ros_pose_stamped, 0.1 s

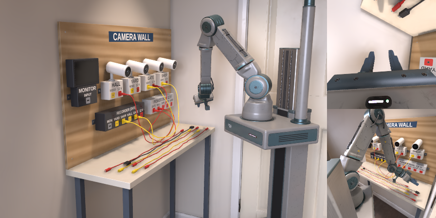R 127 -470 163, -30 -78 -55, 95 -21 -23, 34. Base. Camera 1076 1418 542, -34 -92 -19, -94 35 0
pose: {position: {x: 0.1271, y: -0.4703, z: 0.1629}, orientation: {x: 0.653, y: 0.591, z: -0.423, w: 0.211}}
gripper: {position: 0.0338}
base: {forward: 0.0000, left: 0.0000, turn_left: 0.000}

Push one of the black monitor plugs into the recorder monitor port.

pose: {position: {x: 0.1278, y: -0.4732, z: 0.1173}, orientation: {x: 0.711, y: 0.539, z: -0.401, w: 0.207}}
